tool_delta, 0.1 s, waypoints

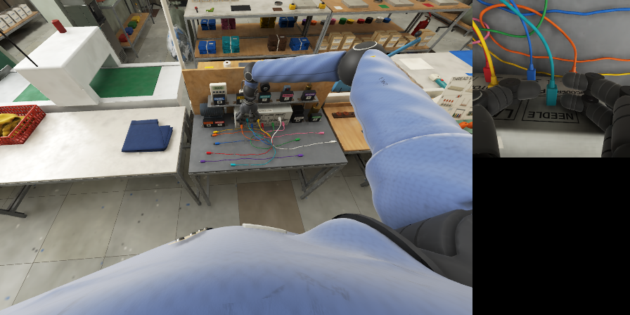R 75 793 764, 0 100 8, -100 1 -6, 26, tips 0 -25 159, 15 23 160, -15 24 160. Base. Camera 878, 0 85 52, 100 0 0

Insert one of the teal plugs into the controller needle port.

R500502500500501499501t500500500i500500500m500501501 B500500501
